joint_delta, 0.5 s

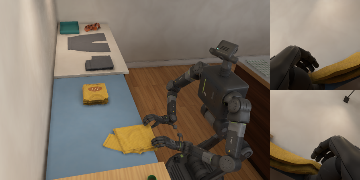R joints 26 36 -80 100 -83 -68 123, 456 -87 20, 89 20 -41, 42 0 91, 36, tips 15 17 125, 20 67 125, 4 67 125, -13 68 122, -27 73 110. L joints 20 35 -72 100 -87 -62 123, 455 89 20, 89 -21 -41, -42 0 -91, 35, tips 15 -19 125, 21 -70 126, 4 -68 126, -12 -71 122, -28 -69 109. Torso joints 278. Base. Camera 910 1098 1153, -24 -80 -55, -97 24 6

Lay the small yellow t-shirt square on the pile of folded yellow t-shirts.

R495497497492492495506479t500513500i501491500m500490500r500490500l500490500 L494500497494491495508479t500489500i500512500m500511500r500512500l500511500 B500500500
